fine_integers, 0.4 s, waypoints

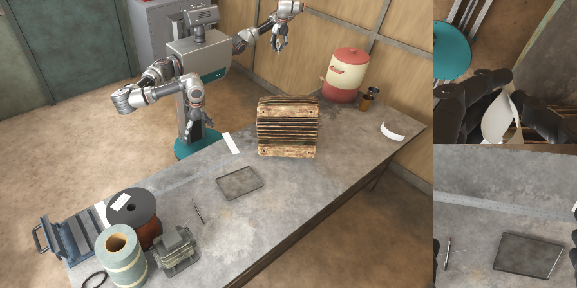R 500 -330 263, 0 0 -100, -16 99 0, 126, tips 0 -75 145, 23 74 147, 0 74 147, -23 74 147. L 299 390 397, 0 0 -100, 89 46 0, 0, tips 0 14 144, 23 -2 146, 0 -4 147, -23 -2 147. Base. Camera 1396 -887 1198, -57 43 -70, 60 80 0
50015,-33040,26293,-2521,31270,-12,12610,0,-7530,14509,2303,7363,14674,0,7363,14674,-2303,7363,14674,29932,39011,39656,16234,26852,-51,50,0,1441,14434,2303,-215,14590,0,-378,14704,-2303,-248,14658,0,0,0

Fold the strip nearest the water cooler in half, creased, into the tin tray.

50065,-33011,26280,-2523,31271,-19,12610,0,-7528,14510,2303,7360,14675,0,7360,14675,-2303,7360,14675,29990,38960,39664,16257,26870,-114,0,0,1370,14431,2303,-276,14628,0,-172,14595,-2303,-238,14660,-4,-212,-20
